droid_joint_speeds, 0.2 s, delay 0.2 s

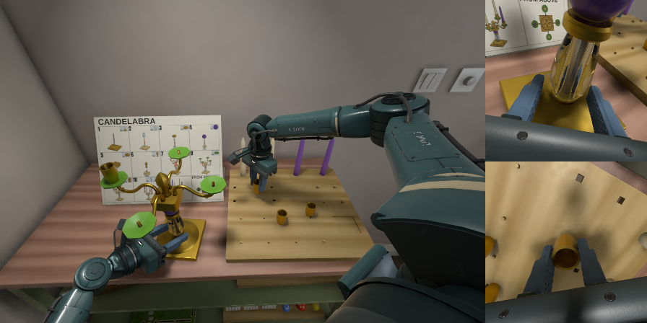R joints 88 59 -109 83 -89 70 -70, 491 -390 79, 0 0 -100, 100 7 0, 29. L joints 27 8 -43 74 83 -39 115, 502 -107 44, 28 -90 -33, -96 -29 0, 54. Torso joints 485. Base. Head -35 37. Camera 99 -50 567, 65 -46 -61, -58 -81 0

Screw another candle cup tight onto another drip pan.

[0.10, 0.03, 0.04, 0.07, 0.01, 0.13, -0.05, 1.00, 0.00, 0.00, 0.00, 0.00, 0.00, 0.00, 0.00, 0.51, 0.000, 0.000, 0.000, 0.00, 0.00, 0.00]
